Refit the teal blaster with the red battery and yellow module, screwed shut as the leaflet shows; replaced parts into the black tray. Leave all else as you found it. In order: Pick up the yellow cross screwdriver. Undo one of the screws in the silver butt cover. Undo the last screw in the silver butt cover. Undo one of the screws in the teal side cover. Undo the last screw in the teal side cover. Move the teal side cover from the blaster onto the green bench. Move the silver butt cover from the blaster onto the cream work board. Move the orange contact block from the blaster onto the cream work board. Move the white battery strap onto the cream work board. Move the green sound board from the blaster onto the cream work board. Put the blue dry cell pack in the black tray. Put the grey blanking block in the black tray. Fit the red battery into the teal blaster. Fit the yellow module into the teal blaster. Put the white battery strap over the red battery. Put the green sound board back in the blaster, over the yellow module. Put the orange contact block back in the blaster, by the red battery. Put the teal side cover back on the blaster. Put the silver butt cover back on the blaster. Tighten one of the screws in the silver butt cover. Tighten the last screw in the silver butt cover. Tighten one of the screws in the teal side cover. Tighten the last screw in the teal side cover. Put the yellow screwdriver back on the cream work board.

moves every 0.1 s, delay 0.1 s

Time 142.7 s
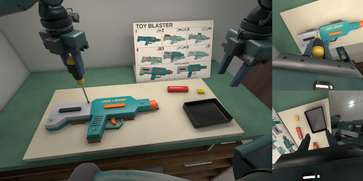C543 R568563328500600500512500401052e621537284 L451563336501600500599499488029e403516277 E481543

L500503500500438499500
L500503500500437499500e501492497
L500503500500437499500
L500503500500438499500e503490497
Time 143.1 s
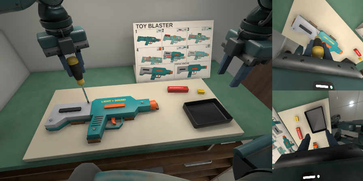C543 R568563328500600500512500401052e621537285 L451563336501600501572499570029e404512276 E481543

L500503500500438499500
L500503500500441499500
L501503501500462500500
L501503501500485500500
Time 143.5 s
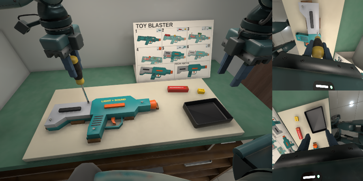C543 R568562328500600500512500401052e621537285 L451563336500600501497499600029e405509275 E481543

hold
hold
L500499500500499499500
L500497500500503499500e500496499
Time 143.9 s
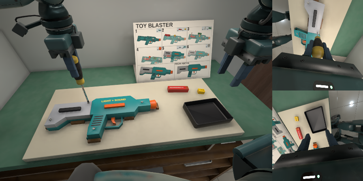C543 R568562328500600500512500401052e621537285 L451563336499600501492499600029e405509275 E481543

L500496500500524500500e500499500
L501497500500546500500e498506502
L500500500500557500500
L499500501500560500500e497509502
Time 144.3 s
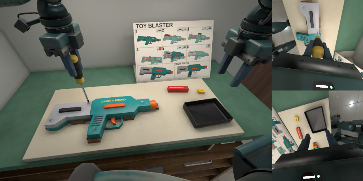C543 R568563328500600500512500401052e621537284 L451562336500600501535499594029e404511276 E481543

L499500500500559500500
L500500500500559500500
L500501501501560500500e498507502
L500500501501560500500
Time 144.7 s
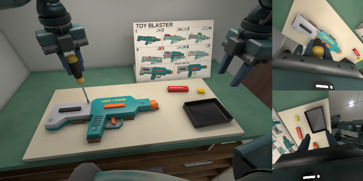C543 R568563328500600500512500401052e621537285 L451562336501600500590499543029e403514277 E481543

L500500500500561501500
L500500500500560501500e501506503
L501500500500560500500
L501500500500560500500
